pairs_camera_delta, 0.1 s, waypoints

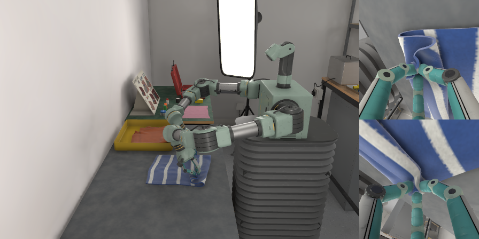R 79 180 1719, 47 83 30, -18 -24 95, 7, tips 0 -18 144, 11 2 145, -5 -2 145. L 80 261 1516, 47 83 30, -86 51 -3, 5, tips 0 6 145, 7 -8 146, -13 -9 143. Base. Camera 1542, -2 -93 -37

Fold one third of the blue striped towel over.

R: position x=+13 y=-18 z=-11 rotation rx=+0.6 ry=-1.4 rz=+3.6 grip=+8 thumb thumb_x=+0 thumb_y=+17 thumb_z=-9 index index_x=-27 index_y=-11 index_z=-19 middle middle_x=+27 middle_y=-11 middle_z=-22 | L: position x=+8 y=-21 z=-12 rotation rx=+0.2 ry=-1.7 rz=+3.5 grip=+6 thumb thumb_x=+0 thumb_y=-21 thumb_z=-13 index index_x=-25 index_y=+19 index_z=-22 middle middle_x=+16 middle_y=+11 middle_z=-11 | base forward=+0 left=+1 turn_left=+0.0
